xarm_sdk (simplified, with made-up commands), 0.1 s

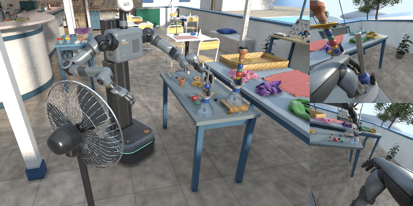R 407 -290 832, -15 32 -94, 91 42 0, 96, tips 17 -17 120, 30 110 121, 6 111 122, -18 111 119. L 775 138 919, 33 -36 -87, -71 -71 3, 16, tips 17 -22 123, 25 -66 125, 6 -45 63, -13 -42 56. Base. Camera 1525 -1078 1492, -65 62 -45, 70 72 -1
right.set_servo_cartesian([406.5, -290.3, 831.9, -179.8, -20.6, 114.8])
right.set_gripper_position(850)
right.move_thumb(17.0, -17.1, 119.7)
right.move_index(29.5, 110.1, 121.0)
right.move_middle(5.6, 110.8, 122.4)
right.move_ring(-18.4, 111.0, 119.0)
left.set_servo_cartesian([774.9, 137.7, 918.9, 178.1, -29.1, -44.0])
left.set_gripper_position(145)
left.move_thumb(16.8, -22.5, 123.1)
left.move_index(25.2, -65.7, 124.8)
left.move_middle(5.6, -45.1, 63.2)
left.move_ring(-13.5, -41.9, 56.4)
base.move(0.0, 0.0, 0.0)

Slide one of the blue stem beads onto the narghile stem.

right.set_servo_cartesian([406.4, -290.0, 832.3, -179.8, -20.6, 114.8])
right.move_thumb(16.8, -17.3, 119.5)
right.move_index(29.7, 110.3, 120.9)
right.move_middle(5.6, 111.0, 122.4)
right.move_ring(-18.6, 111.2, 119.0)
left.set_servo_cartesian([774.4, 138.3, 887.8, 178.1, -29.2, -43.9])
left.set_gripper_position(11)
left.move_thumb(19.5, -36.4, 120.1)
left.move_index(24.3, -54.1, 121.5)
left.move_middle(5.6, -45.1, 63.1)
left.move_ring(-13.3, -41.5, 57.1)
